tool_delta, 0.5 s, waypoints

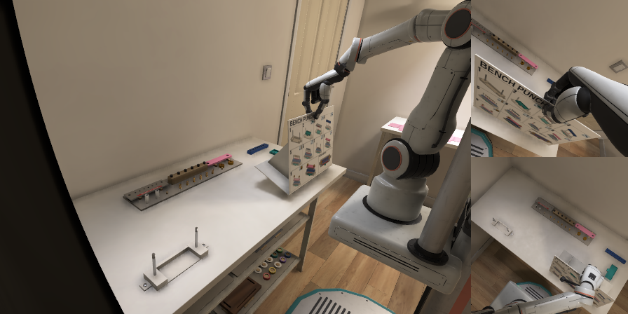R 354 294 1152, 4 100 -4, -77 6 64, 0, tips 22 56 176, 33 74 178, 9 74 178, -14 61 79, -31 59 72. Base. Camera 1406, 3 41 91, 100 -7 0

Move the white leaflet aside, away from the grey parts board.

R439464509500500499501t503523492i497487494m499489495r500500500l501500500 B500500500
